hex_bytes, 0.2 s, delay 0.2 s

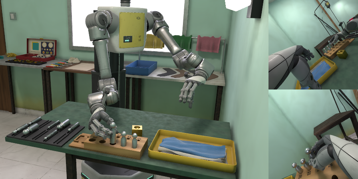R -73 442 925, 74 36 -57, -60 -3 -80, 17, tips 16 37 133, 25 69 135, 7 70 135, -11 47 60. L 243 375 1110, -25 87 -42, 44 49 75, 93, tips 10 4 133, 25 -106 136, 6 -106 136, -11 -107 132. Base. Camera 1303, 1 28 96, 100 -2 0

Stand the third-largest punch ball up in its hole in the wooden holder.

7D17FC820800800800FB1800800800800800800800800800800800800800800800800800800183800800800800800800800800800800800800800800800
